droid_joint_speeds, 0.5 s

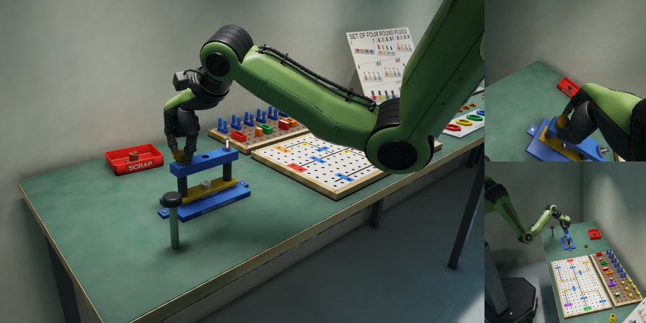R joints 9 18 108 -85 35, 519 -287 884, 3 4 -100, 85 -52 0, 11, tips 13 29 124, 17 65 125, 7 44 63, -10 42 56. Torso joints 747. Base. Camera 208 303 1174, 28 -86 -42, -95 -32 2

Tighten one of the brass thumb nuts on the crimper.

[0.01, 0.00, 0.01, -0.01, 0.00, 0.80, -0.013, -0.063, 0.015, -0.002, 0.057, 0.016, 0.000, -0.002, 0.004, 0.000, -0.002, 0.004, 0.000, 0.000, 0.000, 0.000]
